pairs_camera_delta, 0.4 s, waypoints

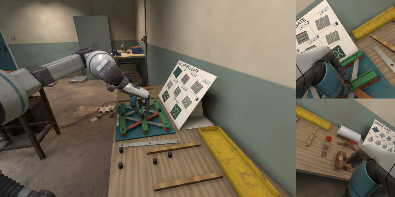R -184 206 163, 2 90 43, 99 5 -16, 119, tips 21 -14 152, 30 130 154, 6 130 155. L -28 75 675, 10 89 44, -98 16 -11, 1, tips 21 -43 153, 24 -73 155, 9 -55 80. Camera 424, -2 -90 -43

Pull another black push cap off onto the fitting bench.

R: position x=+0 y=+0 z=+1 | L: position x=-1 y=+1 z=-17 rotation rx=+0.2 ry=+0.2 rz=+0.0 grip=+1 thumb thumb_x=+2 thumb_y=-13 thumb_z=-4 index index_x=+2 index_y=+15 index_z=-5 middle middle_x=+0 middle_y=-1 middle_z=-1
